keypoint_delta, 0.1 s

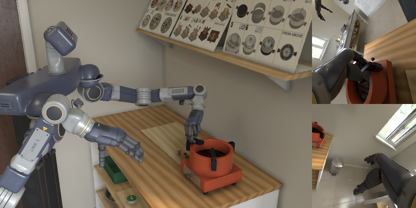R -110 502 863, 24 97 6, 97 -24 1, 96, tips 15 -12 123, 21 106 124, 4 106 125, -13 107 122, -28 104 102. L 170 733 1439, 16 96 -22, 57 9 82, 12, tips 15 -32 125, 24 -59 126, 6 -59 126, -10 -43 56, -22 -42 51. Base. Camera 929, 0 36 93, 100 1 0

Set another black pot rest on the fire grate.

R500500500500500500500500500 L500489500506500509494498492t500507500i500492500m500492500r500501502l500501501 B500500500
